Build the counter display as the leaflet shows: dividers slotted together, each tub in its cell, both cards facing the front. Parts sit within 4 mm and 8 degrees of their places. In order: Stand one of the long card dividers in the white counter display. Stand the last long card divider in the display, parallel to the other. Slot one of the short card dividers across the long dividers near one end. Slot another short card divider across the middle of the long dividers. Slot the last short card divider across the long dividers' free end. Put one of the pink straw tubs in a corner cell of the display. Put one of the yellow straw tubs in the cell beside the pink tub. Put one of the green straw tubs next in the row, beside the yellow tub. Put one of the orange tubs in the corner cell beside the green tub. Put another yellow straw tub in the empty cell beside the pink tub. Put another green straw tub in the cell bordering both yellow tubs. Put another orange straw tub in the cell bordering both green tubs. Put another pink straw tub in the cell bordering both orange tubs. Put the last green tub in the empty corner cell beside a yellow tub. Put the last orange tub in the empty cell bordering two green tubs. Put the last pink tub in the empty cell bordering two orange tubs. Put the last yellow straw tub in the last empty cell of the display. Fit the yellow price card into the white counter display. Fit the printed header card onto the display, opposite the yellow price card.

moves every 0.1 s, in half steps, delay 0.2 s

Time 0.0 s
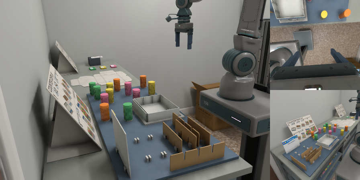C519 R566547558500600500467500594110e633464507

hold
R500494500
R500480500e500482500
R500464500e500464500
R500450500e500452500
R500446500e503454501
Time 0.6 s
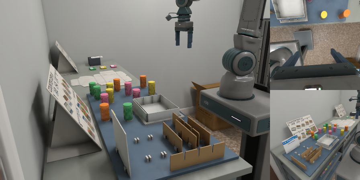C519 R566544558500600500467500594110e633463507

R500448500e503454501
R500454500e500454500
R500462500e497454499
R500474500e494460499
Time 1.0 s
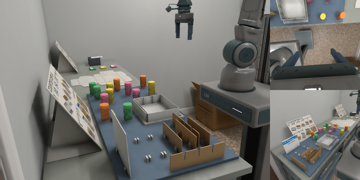C519 R566534558500600500467500594110e633454507

hold
hold
hold
hold
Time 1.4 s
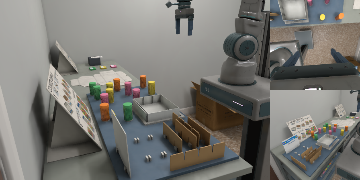C519 R566530558500600500467500594110e632446506

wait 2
R493500497
R475500487503500501500
R449504473504500500500
R420508454507500500500
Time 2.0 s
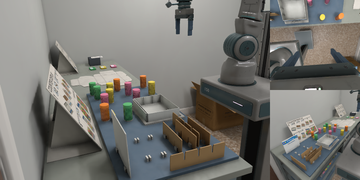C519 R565530558500600500467500594110e632446507

R396514431509500499500
R378520402510500501500
R368528368509500503500
R367538333509498506500
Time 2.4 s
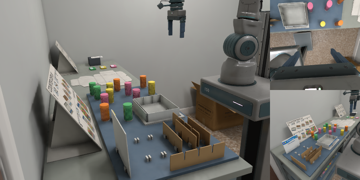C519 R551531549500600505467496594110e624445506

R378550298507498507500
R396562265504498509500
R430574239499498510500e416514425
R469584223495498508500e427520409
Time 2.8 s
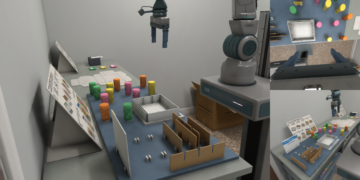C519 R526538518498599511467489594110e607445500

R512592214492498505500e440526399
R550596223489498502500e452532400
R585592251489500498500
R611586281488500496500
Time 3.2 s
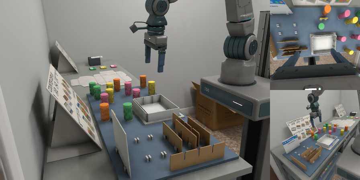C519 R518555465493599510466488593110e592449483

R623578314490502495500
R622568350491502494500e500528429
R610556386493502493500
R586540423493502493500
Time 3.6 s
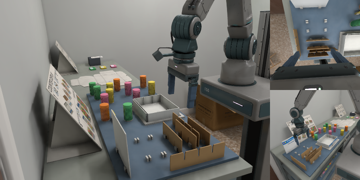C519 R541574416496600504467495594110e588457460

R558524453
R528510480
hold
R498500501499500498500
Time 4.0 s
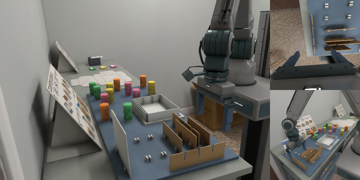C519 R556581403499600501468499595110e589460454

hold
hold
R500500500500500500460
R500500500500500500460
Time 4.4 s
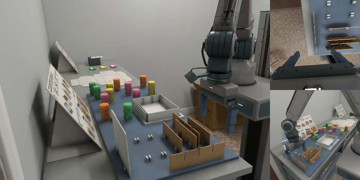C519 R556581402500600500468500595110e589460454

R500500500500500500460
R498500501500500500460
R498500501500500500460
R500500500500500500482
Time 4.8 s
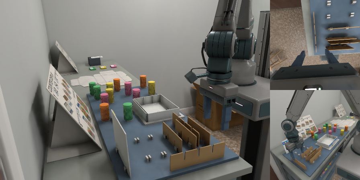C519 R556581402500600500468500595053e589460454

hold
hold
R498502501
R494510502
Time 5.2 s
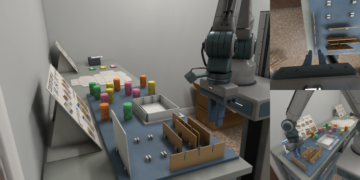C519 R556582402500600500468500595020e589460454

R486526500
R475550497500502500500
R468570494500504500500
R472580497500504500500
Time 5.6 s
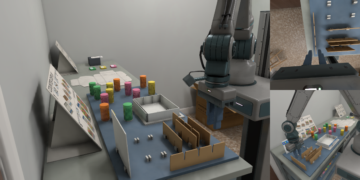C519 R554586401500600500468500595020e586463451

R480578499
R491568501
R497554499
R500534500
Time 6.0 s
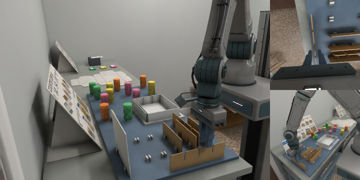C519 R550600401500600500470500595020e580470445

R500516500
hold
R500500500
hold
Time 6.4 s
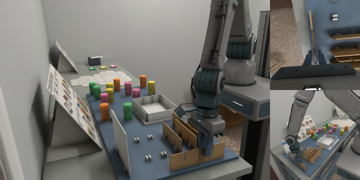C519 R550607401500600500470500595020e577474441

hold
R500500500500500500480
hold
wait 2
R500496500
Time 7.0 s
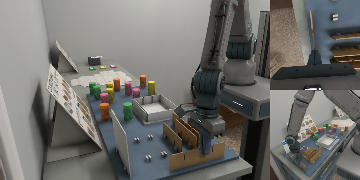C519 R550607401500600500470500595002e577474441

R500488500
R499470503500502500500
R498440511500506500500
R490414528500512500500
R480404561500528500500
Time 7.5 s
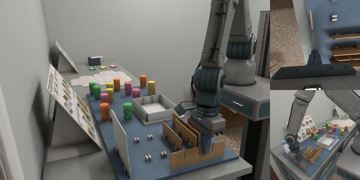C519 R549604401500600500470500595002e578473442

R468418592500544500500
R459448617500558500500
R455476629502562499500
R452494633502564499500
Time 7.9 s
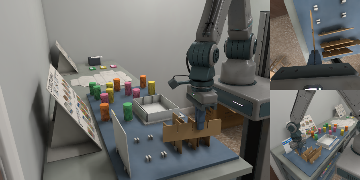C519 R546587411500600499487500599002e584461455

R454500632502564499500
R454500632500566500500
R455500633500566500500
R453500635501564502500
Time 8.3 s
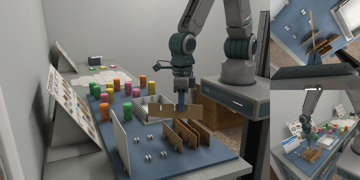C519 R536584437500600500531500595002e583456466

R454500632503564501500
R455500629502564499500
R455500626500560500500
R459500614500554500500
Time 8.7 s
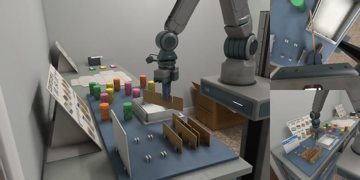C519 R526584467500600500573500568002e578455476

R468504592500544500500
R478512562503532501500
R486522537503520501500
R494530516
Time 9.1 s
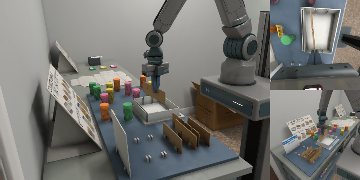C519 R519584487500600499591500541002e573456480

R499534506
R500526500
R500514500
hold
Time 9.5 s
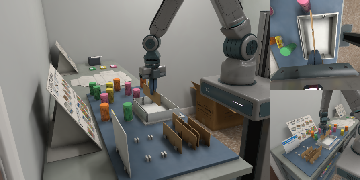C519 R517590492500600500595500533002e567459480

R502502499
hold
hold
hold
R498500501
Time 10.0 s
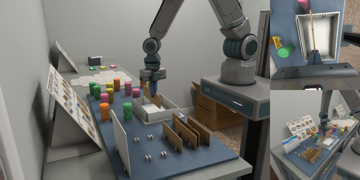C519 R518592491500600500595500533002e566460480

R497500502500502500500
R495500503
R493500504498504501500
R493502504
R495506503
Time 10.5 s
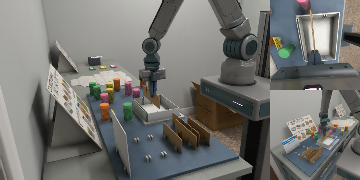C519 R517592492500600500595500532002e566460480

R498508501
R500510500
R501510502
R500512500
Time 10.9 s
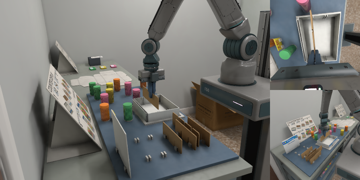C519 R516593492500600500595500531002e564461481

R500512500
R500512500
R500510500
R500510500
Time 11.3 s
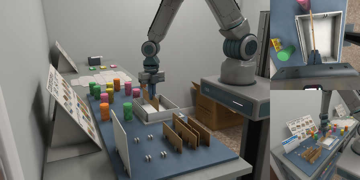C519 R516595492500600500595500531002e563462481

R500510500
R500512500
R500512500
R500512500
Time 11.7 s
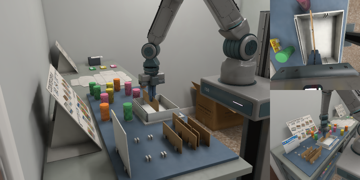C519 R516597492500600500595500531002e561463481

R500510500
R500510500
R500512500
R500512500
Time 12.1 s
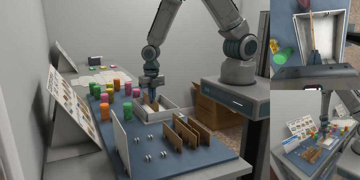C519 R516600492500600500595500531002e559465481

R500512500
R500510500
R500510500
R500510500
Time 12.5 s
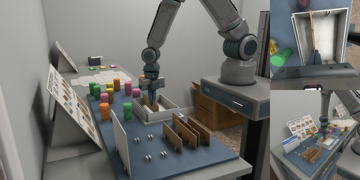C519 R516602492500600500595500531002e557466481

R500512500
R500512500
R500512500
R500510500
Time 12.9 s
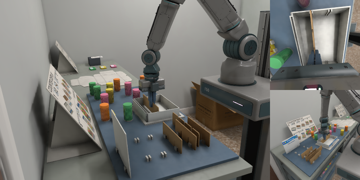C519 R516605492500600500595500531002e555468481

R501510502
R500500500
hold
R500500500
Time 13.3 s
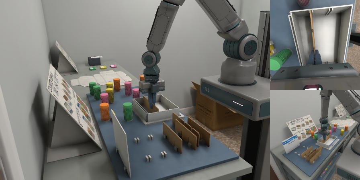C519 R516606492499600500595501531002e554468482

hold
hold
hold
R500500500500500500518
hold
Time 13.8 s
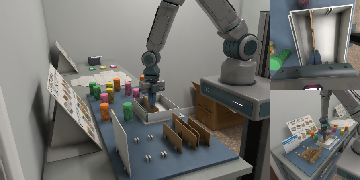C519 R516606492500600500595501531002e555468482

hold
hold
hold
R501492502
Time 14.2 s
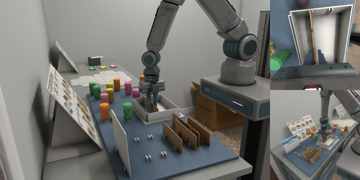C519 R516606492500600500595501531020e555468482

R501482502
R500456500
R501432497500498500500
R505426492500484500500
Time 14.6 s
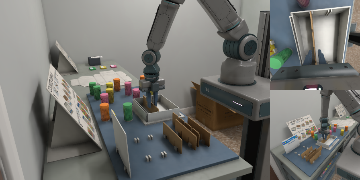C519 R516603492500600500595501531020e556467482

R510442486502468499500
R513468480502452499500
R515488471500438500500
R520498468499430498500
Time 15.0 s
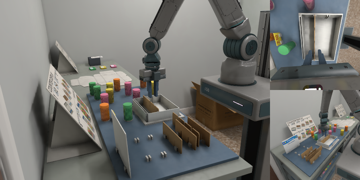C519 R517590491500600500590500544020e566460481

R520500468500428500500
R520500468500428500500
R520500468500428500500
R520498468500428500500
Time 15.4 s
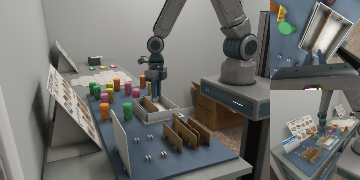C519 R521590484500600500560500580020e569458483

R520500468500428500500
R520500468500428500500
R520500468500428500500
R519500466500428500500
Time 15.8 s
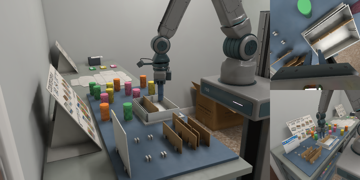C519 R526590477500600500507500600020e572456484

R520500468500430500500
R520500468500430500500
R520500468500428500500
R520500468500428500500
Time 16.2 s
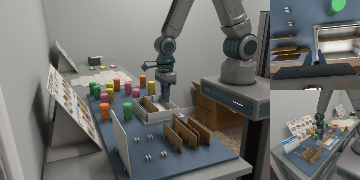C519 R530590471500600500459500591020e573456485

R520500468500428500500
R520500468499428498500
R520500468499428498500
R520500468500430500500
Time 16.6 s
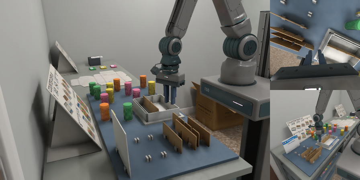C519 R533590465500600500424500564020e573455485

R520500468500430500500
R519498466500430500500
R518500469500430500500
R518500472500434500500
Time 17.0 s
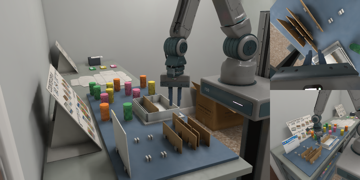C519 R537590459500600500402500520020e573455485

R517500475500444500500
R511500481500458500500
R509504487498474501500
R503508493498486501500
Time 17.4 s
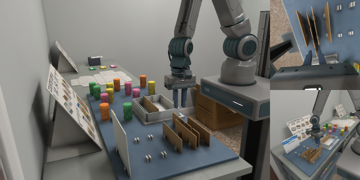C519 R540590453500600501403500478020e572456485

R501510497
R500508500
R500506500
hold
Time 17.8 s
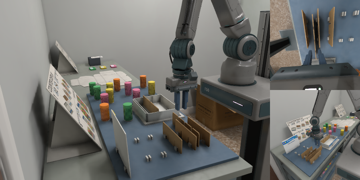C519 R541591452499600500405499469020e571456484

hold
hold
R498500504
R497500509
R495506518501502497500
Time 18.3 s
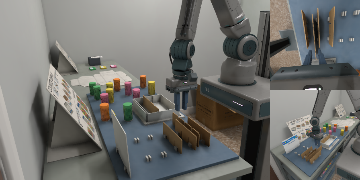C519 R541592452499600500405499469020e571457484

R492514524
R491536523
R494554516
R500560507
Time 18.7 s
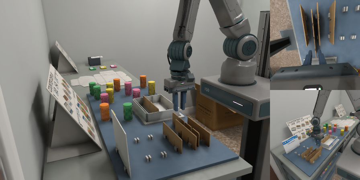C519 R540594456501600500405501470020e569457486

R499552503
R500534500
R500518500
R500506500
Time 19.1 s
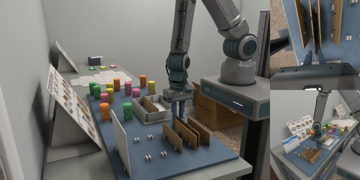C519 R539605457501600500405501470020e560464480

hold
hold
R500500500500500500480
hold
hold
